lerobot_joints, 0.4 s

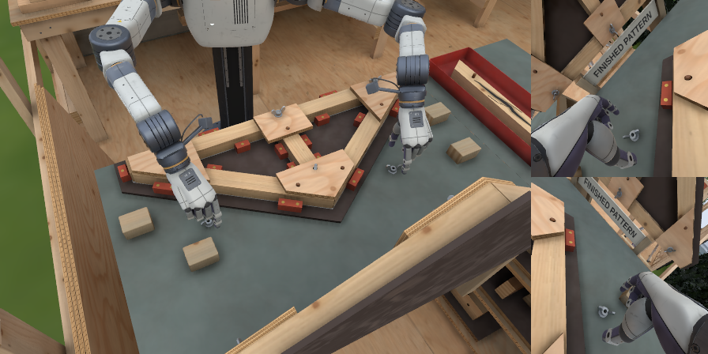R joints 93 15 -93 43 99 -53 -9, 770 -84 54, 0 0 -100, 81 59 0, 54, tips 15 0 125, 15 94 125, 6 44 74, -10 40 66, -21 39 59. L joints 74 64 -66 86 67 -66 26, 642 423 54, 0 0 -100, -100 -7 0, 54, tips 15 0 124, 15 -93 126, 6 -44 74, -10 -41 66, -21 -39 59. Torso joints 604. Camera 1254 7 817, -60 6 -80, 9 100 1
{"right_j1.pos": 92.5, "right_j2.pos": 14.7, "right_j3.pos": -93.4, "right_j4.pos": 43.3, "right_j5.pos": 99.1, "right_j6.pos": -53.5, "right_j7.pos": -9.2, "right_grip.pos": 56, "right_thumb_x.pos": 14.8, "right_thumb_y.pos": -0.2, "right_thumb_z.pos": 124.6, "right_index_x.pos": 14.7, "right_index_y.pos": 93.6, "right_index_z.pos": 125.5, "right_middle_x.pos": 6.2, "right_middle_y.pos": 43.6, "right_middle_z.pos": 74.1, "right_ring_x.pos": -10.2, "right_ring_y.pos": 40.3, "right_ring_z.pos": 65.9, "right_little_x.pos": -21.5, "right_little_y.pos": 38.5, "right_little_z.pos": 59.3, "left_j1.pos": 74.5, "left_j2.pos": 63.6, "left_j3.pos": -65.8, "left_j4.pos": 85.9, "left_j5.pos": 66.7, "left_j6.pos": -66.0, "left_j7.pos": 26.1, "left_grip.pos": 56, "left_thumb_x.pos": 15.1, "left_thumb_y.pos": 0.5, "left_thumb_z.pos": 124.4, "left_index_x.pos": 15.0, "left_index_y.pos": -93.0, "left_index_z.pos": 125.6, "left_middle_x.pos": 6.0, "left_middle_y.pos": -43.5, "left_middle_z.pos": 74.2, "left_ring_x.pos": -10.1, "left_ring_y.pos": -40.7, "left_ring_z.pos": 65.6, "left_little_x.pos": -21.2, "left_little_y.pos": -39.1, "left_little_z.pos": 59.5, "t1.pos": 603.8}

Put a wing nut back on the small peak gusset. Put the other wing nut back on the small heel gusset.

{"right_j1.pos": 89.7, "right_j2.pos": 13.7, "right_j3.pos": -90.0, "right_j4.pos": 39.5, "right_j5.pos": 102.0, "right_j6.pos": -54.7, "right_j7.pos": -20.5, "right_grip.pos": 28, "right_thumb_x.pos": 14.8, "right_thumb_y.pos": 18.0, "right_thumb_z.pos": 124.5, "right_index_x.pos": 14.7, "right_index_y.pos": 73.1, "right_index_z.pos": 125.4, "right_middle_x.pos": 6.2, "right_middle_y.pos": 43.6, "right_middle_z.pos": 73.4, "right_ring_x.pos": -10.3, "right_ring_y.pos": 40.2, "right_ring_z.pos": 65.9, "right_little_x.pos": -20.9, "right_little_y.pos": 38.6, "right_little_z.pos": 59.2, "left_j1.pos": 72.3, "left_j2.pos": 64.0, "left_j3.pos": -65.4, "left_j4.pos": 84.1, "left_j5.pos": 70.9, "left_j6.pos": -62.2, "left_j7.pos": 17.4, "left_grip.pos": 28, "left_thumb_x.pos": 15.0, "left_thumb_y.pos": -18.8, "left_thumb_z.pos": 124.4, "left_index_x.pos": 14.9, "left_index_y.pos": -74.1, "left_index_z.pos": 125.6, "left_middle_x.pos": 6.0, "left_middle_y.pos": -43.7, "left_middle_z.pos": 73.7, "left_ring_x.pos": -10.1, "left_ring_y.pos": -40.8, "left_ring_z.pos": 65.3, "left_little_x.pos": -21.2, "left_little_y.pos": -39.2, "left_little_z.pos": 59.3, "t1.pos": 603.8}
